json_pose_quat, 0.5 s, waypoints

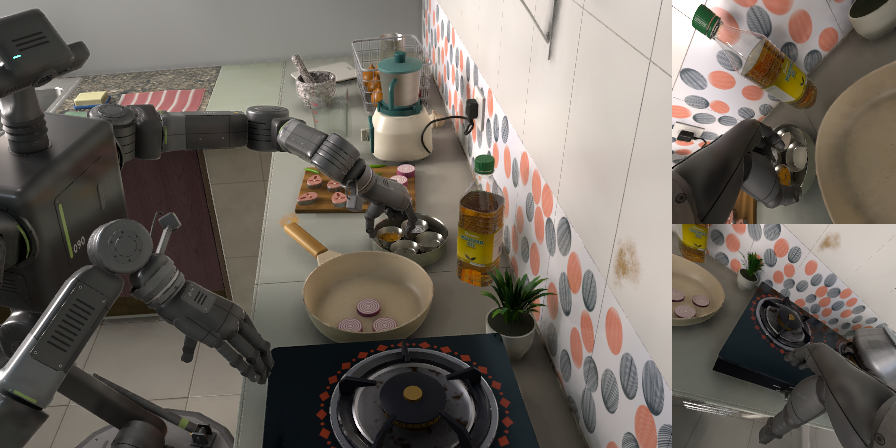R 434 -245 985, 0 0 -100, 100 0 0, 96, tips 15 -12 123, 21 106 124, 4 106 125, -13 107 122, -28 104 102. L 598 247 887, -7 20 -98, -94 -33 0, 39, tips 15 -10 124, 15 -84 126, 7 -44 74, -10 -40 66, -21 -39 59. Base. Camera 763 -859 1631, -21 81 -54, 98 20 -7
{"right": {"position": [0.434, -0.245, 0.985], "rotation": [0.001, -0.707, -0.707, 0.000], "gripper": 0.096, "thumb": [0.015, -0.012, 0.123], "index": [0.021, 0.106, 0.124], "middle": [0.004, 0.106, 0.125], "ring": [-0.013, 0.107, 0.122], "little": [-0.028, 0.104, 0.102]}, "left": {"position": [0.598, 0.247, 0.887], "rotation": [0.061, -0.810, 0.576, 0.085], "gripper": 0.039, "thumb": [0.015, -0.010, 0.124], "index": [0.015, -0.084, 0.126], "middle": [0.007, -0.044, 0.074], "ring": [-0.010, -0.040, 0.066], "little": [-0.021, -0.039, 0.059]}, "base": [0.000, 0.000, 0.000]}

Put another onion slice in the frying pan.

{"right": {"position": [0.434, -0.244, 0.985], "rotation": [0.001, -0.707, -0.707, 0.001]}, "left": {"position": [0.583, 0.446, 0.882], "rotation": [0.067, -0.760, 0.641, 0.082]}}
